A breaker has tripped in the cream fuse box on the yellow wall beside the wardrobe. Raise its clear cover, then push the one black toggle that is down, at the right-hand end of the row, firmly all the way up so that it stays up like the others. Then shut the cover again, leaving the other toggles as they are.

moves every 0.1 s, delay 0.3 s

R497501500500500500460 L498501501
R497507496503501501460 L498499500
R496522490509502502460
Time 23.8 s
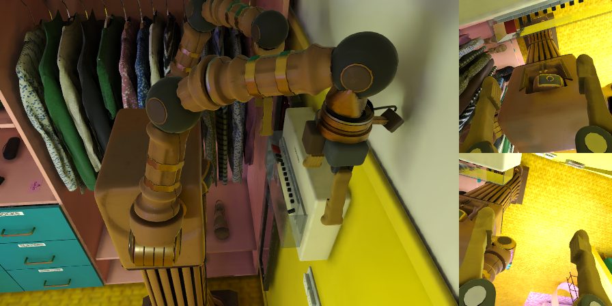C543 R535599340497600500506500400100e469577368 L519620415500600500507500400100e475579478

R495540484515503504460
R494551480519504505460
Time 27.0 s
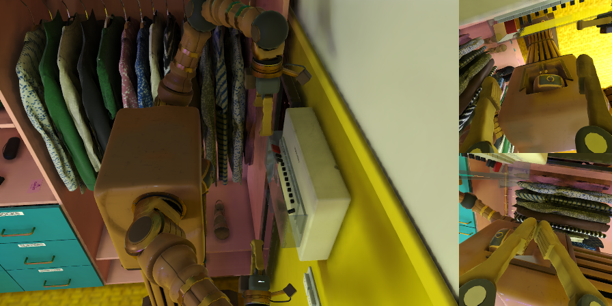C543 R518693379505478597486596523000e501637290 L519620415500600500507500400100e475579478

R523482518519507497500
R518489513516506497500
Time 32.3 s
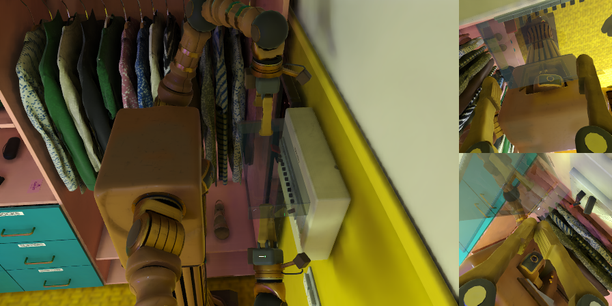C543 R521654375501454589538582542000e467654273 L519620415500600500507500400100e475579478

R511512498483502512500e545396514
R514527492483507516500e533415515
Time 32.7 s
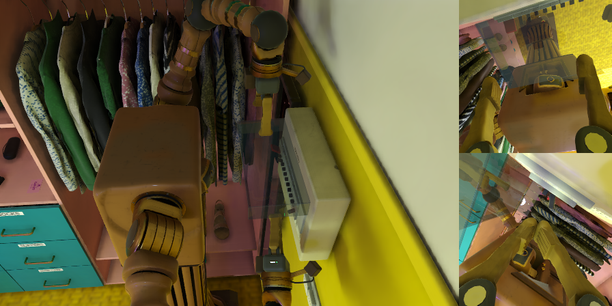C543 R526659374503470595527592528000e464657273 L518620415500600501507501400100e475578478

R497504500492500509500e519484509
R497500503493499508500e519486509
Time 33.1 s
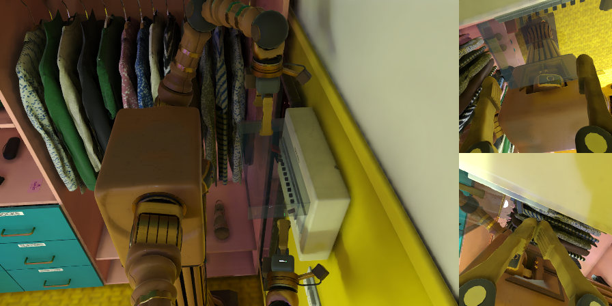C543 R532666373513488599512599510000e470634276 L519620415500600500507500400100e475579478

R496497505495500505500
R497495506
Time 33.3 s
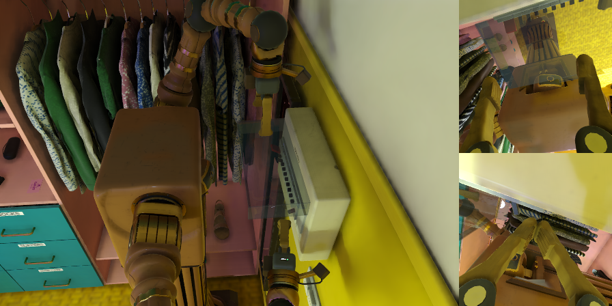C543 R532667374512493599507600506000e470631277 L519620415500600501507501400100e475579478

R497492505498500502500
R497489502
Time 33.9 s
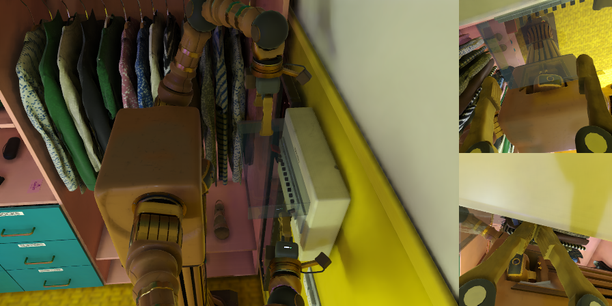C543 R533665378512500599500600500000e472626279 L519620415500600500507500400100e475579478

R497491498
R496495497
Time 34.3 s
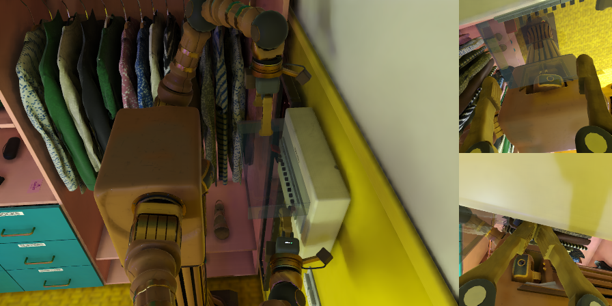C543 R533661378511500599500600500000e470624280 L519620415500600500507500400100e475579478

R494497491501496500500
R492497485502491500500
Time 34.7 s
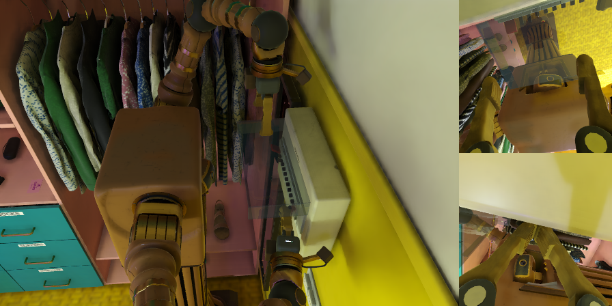C543 R533660378511500599500600500000e470623280 L519620415500600500507500400100e475579478

R490498476504483500500
R490499480503486500500
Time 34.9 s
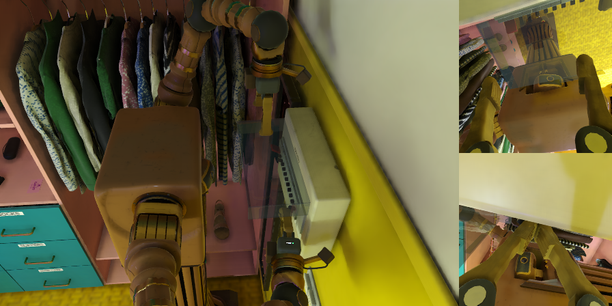C543 R532660376508499600500600501000e471623280 L519620415500600500507500400100e475579478

R492499486502491500500
hold
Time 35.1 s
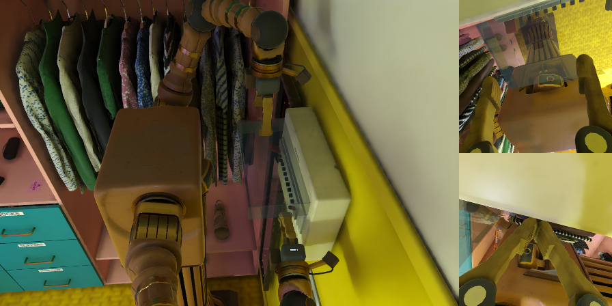C543 R531659372498496600500600504000e472623281 L519620415500600500507500400100e475579478

R495498496
hold
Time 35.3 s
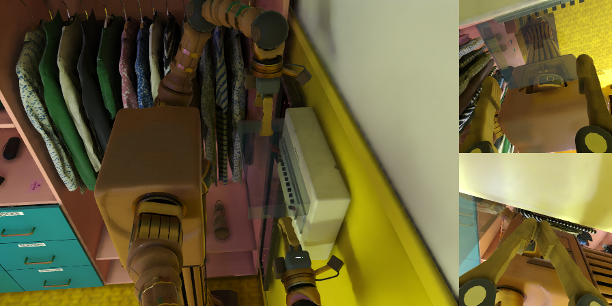C543 R530659369489494599499600506000e475623281 L519620415500600500507500400100e475579478

hold
hold
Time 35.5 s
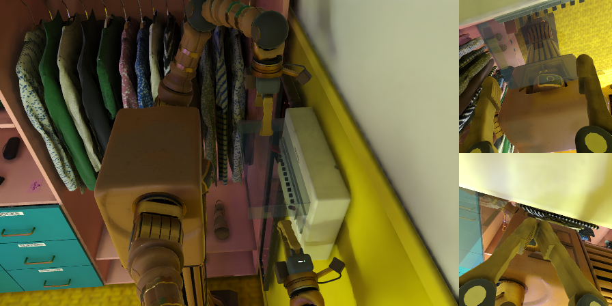C543 R530659367485493599499600507000e476624281 L519620415500600500507500400100e475579478

hold
hold
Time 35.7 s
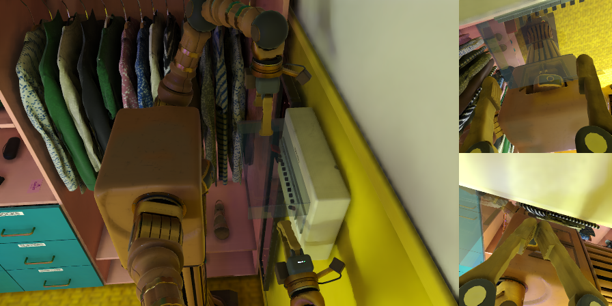C543 R530659367485493599499600507000e476624281 L519620415500600500507500400100e475579478

R497498498
hold
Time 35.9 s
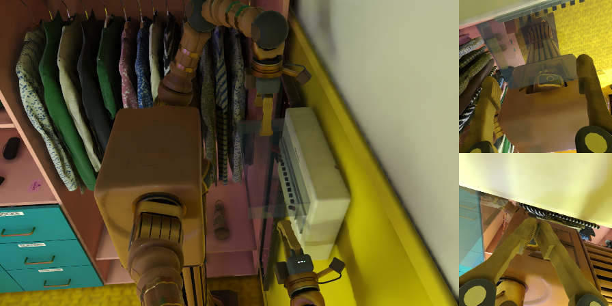C543 R530659367485493599499600507000e476624281 L519620415500600500507500400100e475579478

hold
hold
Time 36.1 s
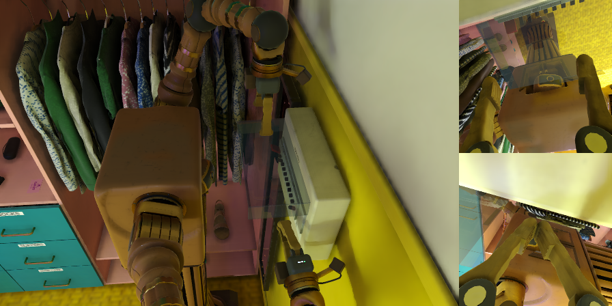C543 R530659367485493599499600507000e476624281 L519620415500600500507500400100e475579478

hold
R495498498e513513499
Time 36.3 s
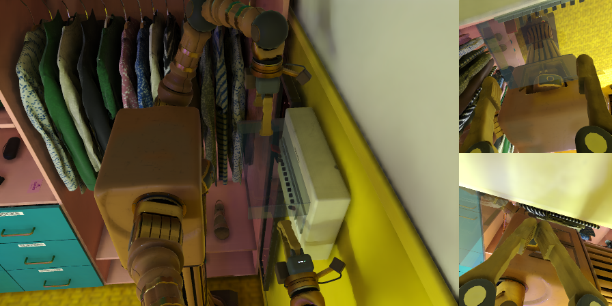C543 R530659367485493599499600507000e476624282 L519620415500600500507500400100e475579478

R495498497e507529492
R495498496500500500500e503542487
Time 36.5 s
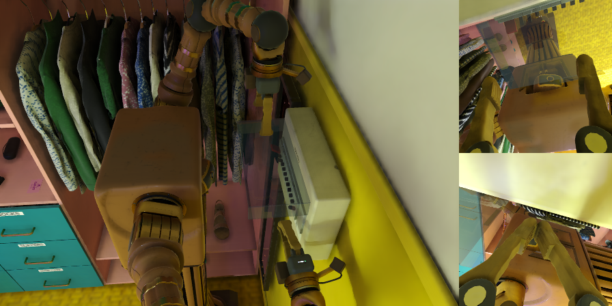C543 R530659367485493599499600507000e476624282 L519620415500600500507500400100e475579478

Re504545489
Re507537494
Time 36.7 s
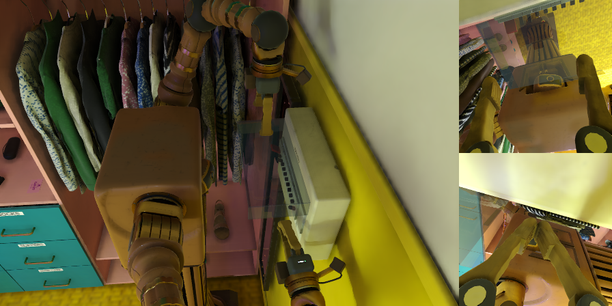C543 R530659368485493599499600507000e476625281 L519620415500600500507500400100e475579478

R496498497e509523498
Re514511502
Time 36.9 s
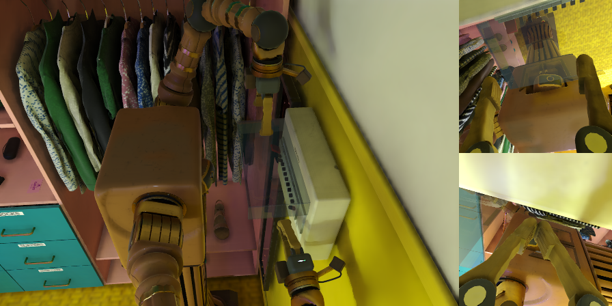C543 R530659368484493598499600507000e473633278 L519620415500600500507500400100e475580478

R496498499e517499504
R497499499e519497504
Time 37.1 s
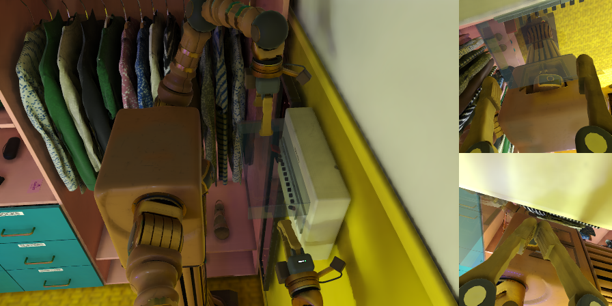C543 R530659368484493598499600507000e471644275 L519620415500600500507500400100e475579478

Re521496505
hold
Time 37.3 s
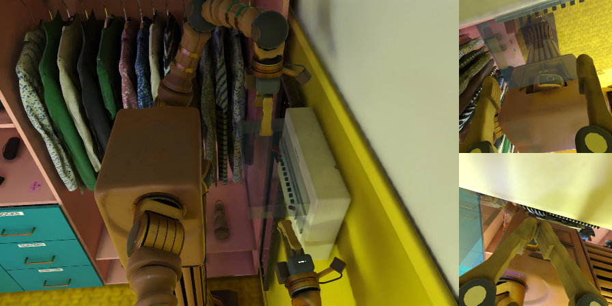C543 R530659367485493599499600507000e470649274 L519620415500600500507500400100e475579478

R497499500e520497504
Re519499504 Le516508493
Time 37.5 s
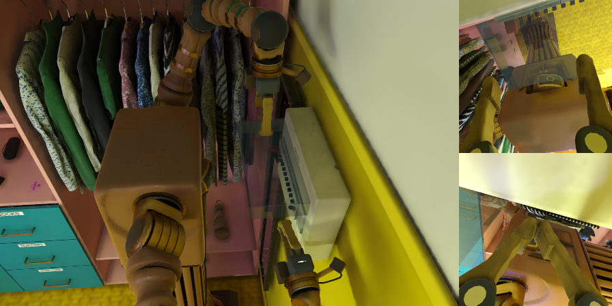C543 R530659368485493599499600507000e470651274 L519620415500600500507500400100e475579478

hold
hold
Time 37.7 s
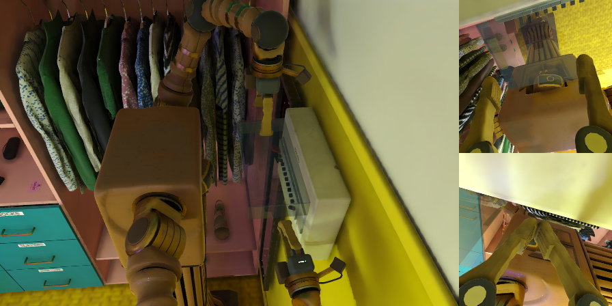C543 R530659367485493599499600507000e469652274 L519620415500600500507500400100e475579478

hold
hold
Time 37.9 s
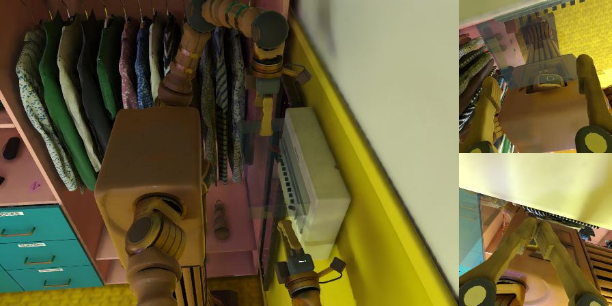C543 R530659368485493599499600507000e469653274 L519620415500600500507500400100e475580478

hold
R497489486497502500500
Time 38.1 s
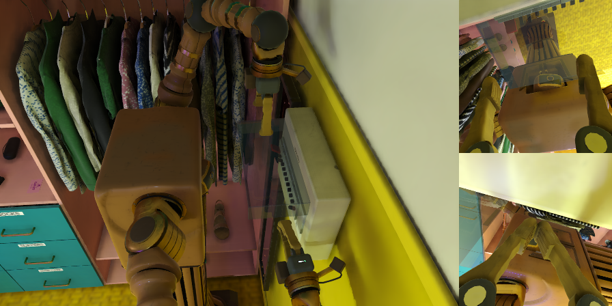C543 R530659368485493599499600507000e469654274 L519620415500600500507500400100e475580478

R495478474495503500500
R492463464492504500500
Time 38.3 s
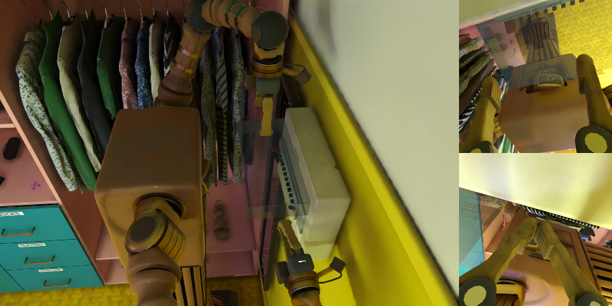C543 R530659368485493599499600507000e469654274 L519620415500600500507500400100e475580478

R489452463490504500500
R486443473489504500500
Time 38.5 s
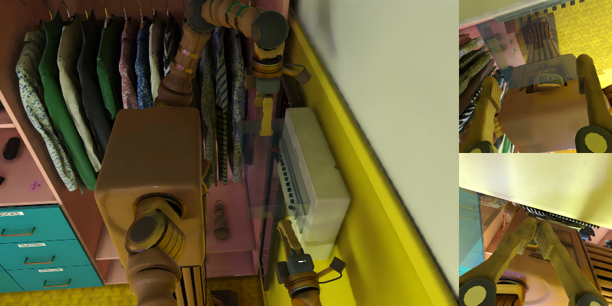C543 R530659368485493599499600507000e469654273 L519620415500600500507500400100e475580478

R484437487489505501500
R480437505489505501500
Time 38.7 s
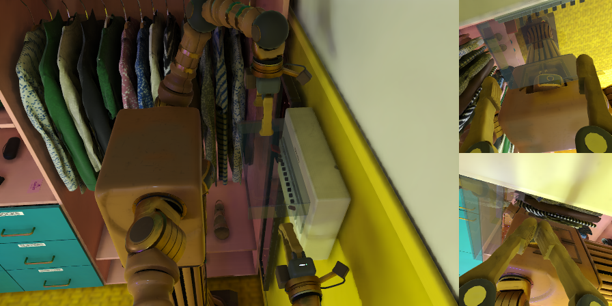C543 R530654361488498599499600502000e463656273 L519620415500600500507500400100e475580478

R476442520489505501500
R471456534488505500500
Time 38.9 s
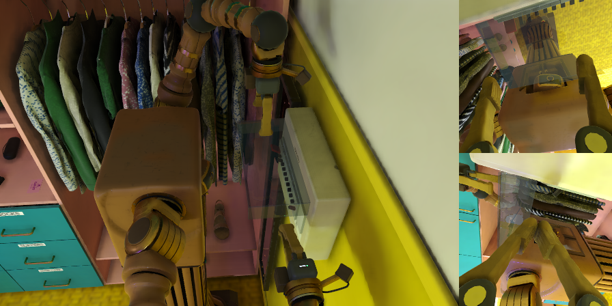C543 R528645355490505599499600495000e460657272 L519620415500600501507500400100e475580478

R470472541488505500500
R472495537490505501500
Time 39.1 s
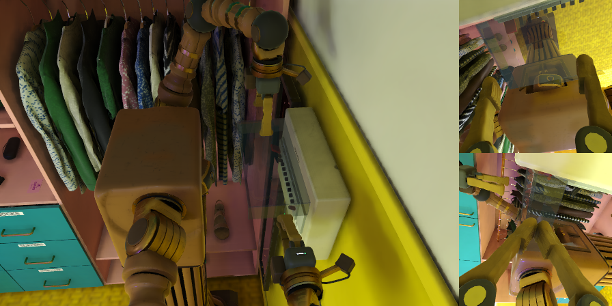C543 R526634355494512599498599488000e460656272 L519620415500600500507500400100e475580478

R477515529493503501500
R482532516496502502500
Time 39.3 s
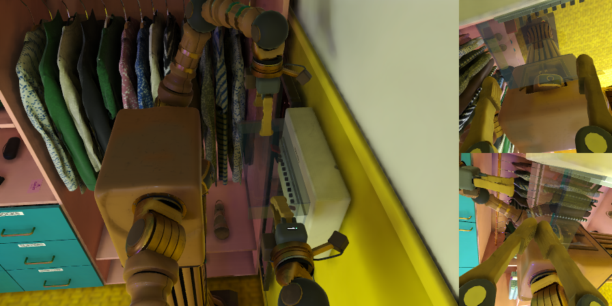C543 R521626360496519598498598481000e462653272 L519620415500600501507501400100e475580478

R486541507499500503500
R488547501502499505500e490511499 Le516506494
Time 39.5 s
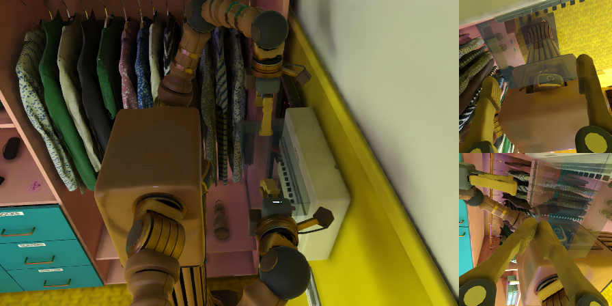C543 R518623365499525597497597475000e463650273 L519620415500600501507501400100e475580478

R489552499505498505500
R495555499508498506500
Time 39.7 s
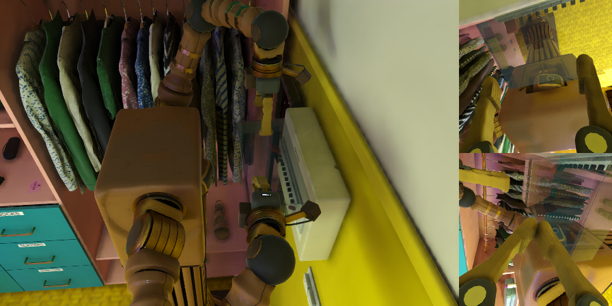C543 R514626370501529596496596471000e462652273 L519620415500600500507500400100e475580478

R502556500509500506500
R512553500510505505500
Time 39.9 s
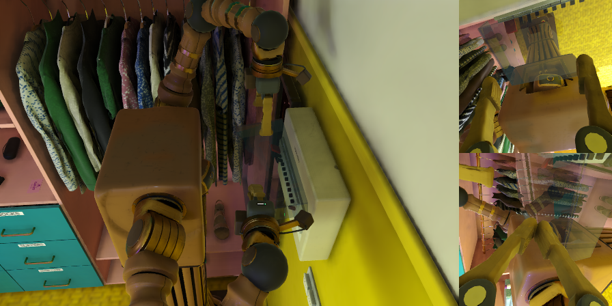C543 R512634371500529596494596471000e459656272 L519620415500600500507500400100e475580478

R520549500509510504500
R525542500506512502500
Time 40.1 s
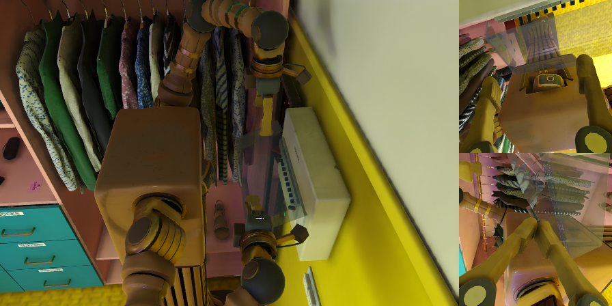C543 R511646371498524597491597476000e453659272 L519620415500600500507500400100e475580478

R525534500503511502500
R522525500501508501500
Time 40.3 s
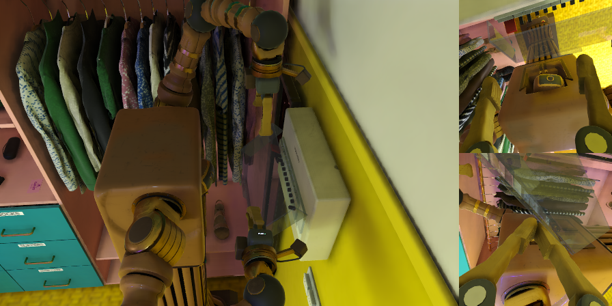C543 R513655371498518598487597482000e450661272 L519620415500600500507500400100e475580478

R518517500500505501500
R513510500
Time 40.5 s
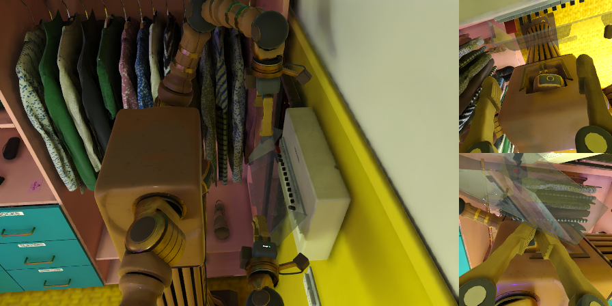C543 R517663372504513599484598488000e449662272 L519620415500600500507500400100e475580478

R508506500499502500500
R503502499
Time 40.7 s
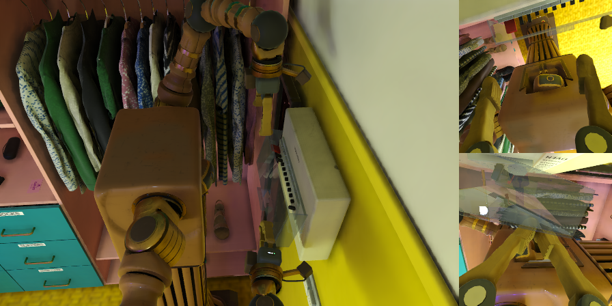C543 R522668372510512599483598490000e451661272 L519620415500600500507500400100e474580478

R500501499
hold
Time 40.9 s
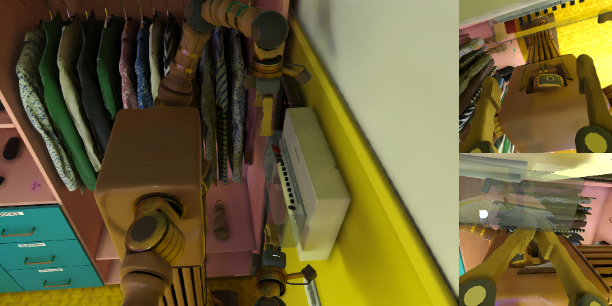C543 R525670372511512599482598490000e453660272 L519620415500600500507500400100e474580478

hold
R500499499
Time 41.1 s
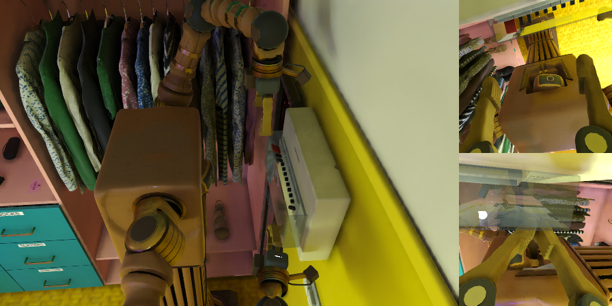C543 R526671372512512599482598490000e454660272 L519620415500600500507500400100e474580478

hold
R495500497501500501500
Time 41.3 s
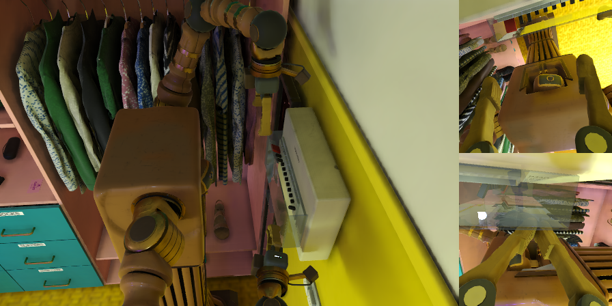C543 R526671372512513598483598490000e454660272 L518620415500600500507500400100e475580478

R486502494501498501500
R475504490502496500540
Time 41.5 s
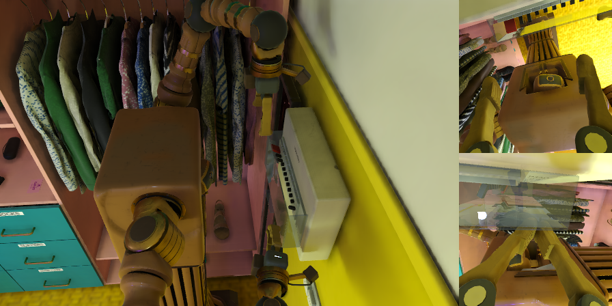C543 R526671372512513598483598490000e454660272 L518620415500600500507500400100e475580478

R465504487502494500540
R463504487502494500540
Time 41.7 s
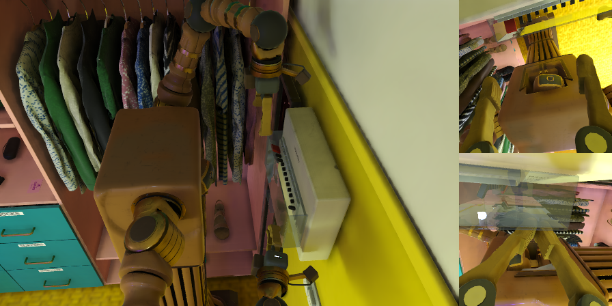C543 R526671372512512598483598490000e454660272 L518620415500600500507500400100e475580478

R467504488502495500540
R476503492502496500540
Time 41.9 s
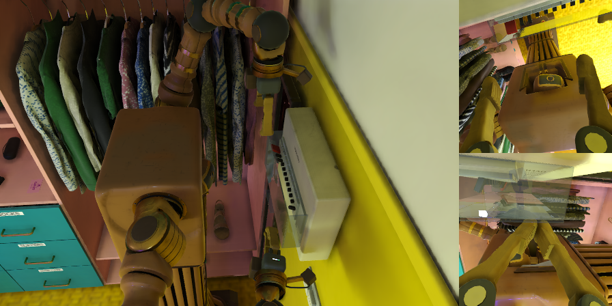C543 R523672371511512599482598490002e450661272 L519620415500600500507500400100e475580478

R486501495501497500540
R493500497501498500530
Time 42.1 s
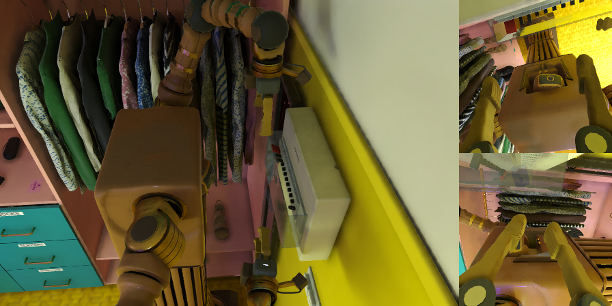C543 R519673369508511599483598491026e444663273 L519620415500600500507500400100e475580478

R496499499
R497499499
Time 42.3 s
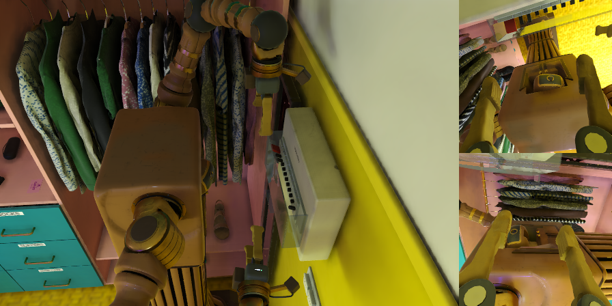C543 R513674367506510599483598491062e439665274 L518620415500600500507500400100e475580478

hold
hold
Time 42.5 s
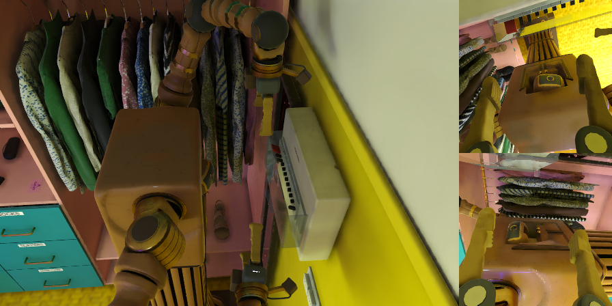C543 R512674366504509599483598492100e439665274 L519620415500600500507500400100e475580478

hold
R497498499
